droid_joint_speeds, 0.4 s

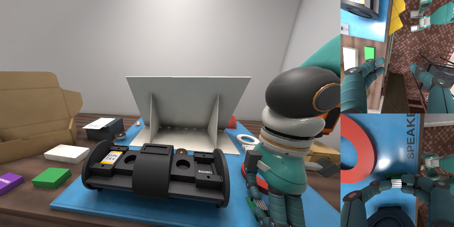R joints 98 65 -117 126 -103 52 99, 331 -223 821, -1 -1 -100, -95 30 1, 16, tips 0 -19 129, 12 15 130, -12 14 130. L joints 84 83 -71 126 -82 84 -127, 359 260 984, -1 0 -100, -99 15 1, 53, tips 0 36 146, 12 -35 146, -12 -34 147. Torso joints 483. Base. Head -9 19. Camera 200 -15 1082, 93 -15 -32, -16 -99 0

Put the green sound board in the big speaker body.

[0.27, 0.12, 0.16, 0.11, 0.38, 0.21, -0.15, 0.99, 0.000, 0.000, 0.000, 0.000, 0.000, 0.000, 0.000, 0.000, 0.000, 0.00, 0.00, 0.00, 0.00, 0.00, 0.00, 0.00, 0.58, 0.000, 0.000, 0.000, 0.000, 0.000, 0.000, 0.000, 0.000, 0.000, 0.000, 0.000, 0.000, 0.000, 0.00, 0.00]
